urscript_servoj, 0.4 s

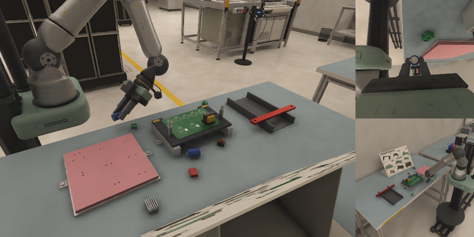R joints -15 47 -52 127 -4 57 132, 214 -229 57, -77 -17 -61, 22 -98 0, 24. Torso joints 519. Base. Camera 70 -850 460, 43 70 -56, 86 -51 2
servoj([-0.2580, 0.8175, -0.9052, 2.2229, -0.0645, 1.0026, 2.3013])
rq_move(200)
set_torso([0.519])
set_base([0.000, 0.000, 0.0000])

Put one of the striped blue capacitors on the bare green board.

servoj([-0.2567, 0.8207, -0.9026, 2.2184, -0.0628, 1.0060, 2.3017])
rq_move(212)
set_base([0.018, 0.000, 0.0000])
